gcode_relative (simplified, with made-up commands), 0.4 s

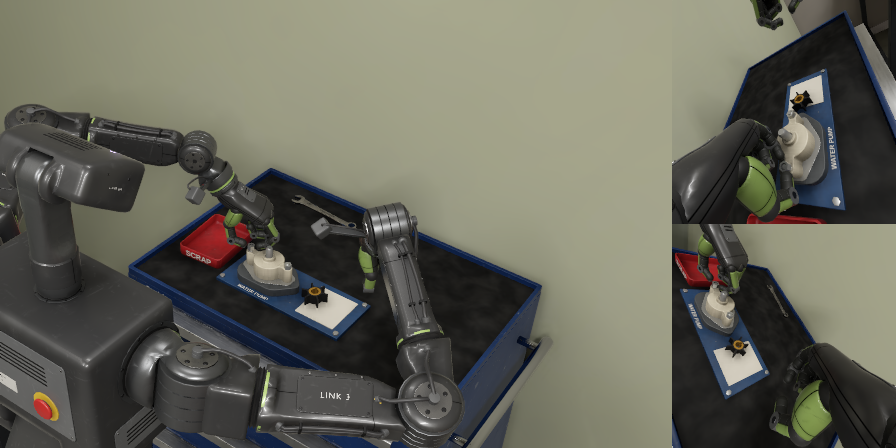R 485 -233 1097, -1 0 -100, 85 52 -1, 9, tips 17 30 106, 18 64 108, 6 43 74, -10 40 66, -21 39 60. L 514 43 1021, -1 0 -100, -45 89 0, 8, tips 18 -30 106, 18 -64 108, 6 -43 74, -10 -40 66, -21 -39 60. Base. Camera -595 -804 2111, 69 41 -59, 55 -84 6

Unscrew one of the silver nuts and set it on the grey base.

T1 G91 G1 X0.0 Y0.0 Z0.0 A0.0 B0.0 C0.0 S9.1
T2 G91 G1 X-0.4 Y0.5 Z-4.8 A0.0 B0.0 C-0.5 S2.1
T2 M100 (thumb) -0.5 -3.3 -0.2
T2 M100 (index) 1.0 6.0 -1.1
